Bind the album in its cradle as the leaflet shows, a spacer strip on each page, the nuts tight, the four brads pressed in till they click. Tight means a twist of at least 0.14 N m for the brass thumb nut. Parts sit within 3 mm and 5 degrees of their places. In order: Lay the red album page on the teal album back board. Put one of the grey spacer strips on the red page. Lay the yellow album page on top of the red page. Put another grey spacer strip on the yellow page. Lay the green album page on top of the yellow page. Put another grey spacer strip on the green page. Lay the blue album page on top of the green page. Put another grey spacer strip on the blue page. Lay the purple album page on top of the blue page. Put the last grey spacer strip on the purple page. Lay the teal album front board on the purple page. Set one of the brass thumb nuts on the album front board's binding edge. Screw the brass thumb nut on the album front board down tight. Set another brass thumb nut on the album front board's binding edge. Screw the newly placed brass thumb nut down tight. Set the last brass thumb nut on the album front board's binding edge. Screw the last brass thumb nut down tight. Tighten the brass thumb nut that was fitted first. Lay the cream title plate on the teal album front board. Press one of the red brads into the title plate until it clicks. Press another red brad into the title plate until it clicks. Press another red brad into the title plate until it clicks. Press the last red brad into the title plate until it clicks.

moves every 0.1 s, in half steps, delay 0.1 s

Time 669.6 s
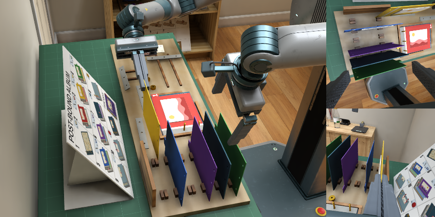C541 R492679481522538410403500476001e528672611 L543656420492593535478464591128e632574388

R484506625511500466500
R494510601515500448500
R503514575520502433500
R511516558523502421500
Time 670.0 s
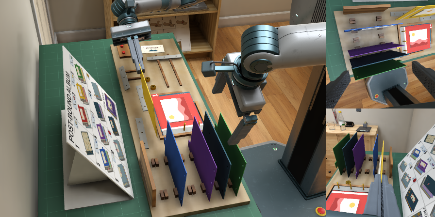C541 R490680500529538412405520477001e529669620 L543656420492593535478464591128e632574388

R516522548529504415500
R523528540529504412500
R531540535528504410500
R539554529528506410500
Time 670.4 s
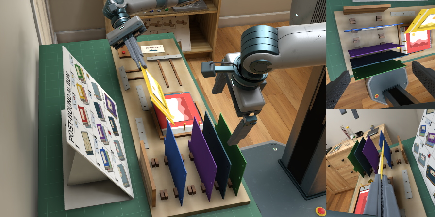C541 R492684508544534417424563486001e528668618 L543656420492593535478464591128e632574388

R545568523528506410500
R547576519528508413500
R545582516527508419500
R538578513525508427500
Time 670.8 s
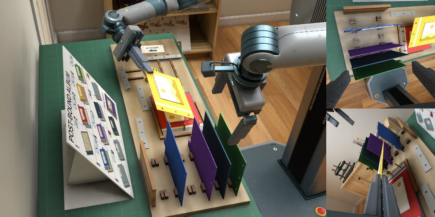C541 R498695511555522419463593500001e531675616 L543656420492593535478464591128e632574388

R528566510521506442500
R521548505515506458500
hold
R507512503504502488500
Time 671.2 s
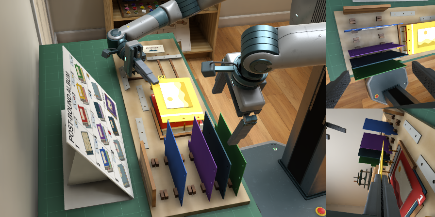C541 R502705512557513419494599511001e533680615 L543656420492593535478464591128e632574388

hold
hold
hold
hold
